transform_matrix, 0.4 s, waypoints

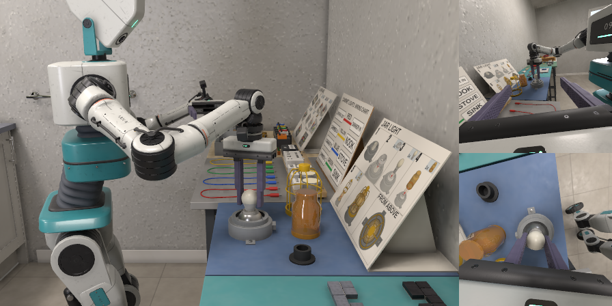R 423 -366 87, 0 0 -100, -79 62 0, 43. L 449 130 239, -7 -100 -7, -100 7 1, 128. Camera 103 -1357 475, 25 94 -24, 96 -27 -2
right matrix: -0.618 -0.787 0.001 0.423 -0.787 0.618 -0.004 -0.366 0.003 -0.004 -1.000 0.087; gripper: 0.043
left matrix: 0.010 -0.998 -0.066 0.449 -0.071 0.065 -0.995 0.130 0.997 0.014 -0.070 0.239; gripper: 0.128

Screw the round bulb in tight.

right matrix: -0.613 -0.790 -0.002 0.422 -0.790 0.613 -0.004 -0.367 0.004 -0.001 -1.000 0.087; gripper: 0.083
left matrix: 0.009 -0.998 -0.067 0.448 -0.071 0.066 -0.995 0.130 0.997 0.014 -0.070 0.239
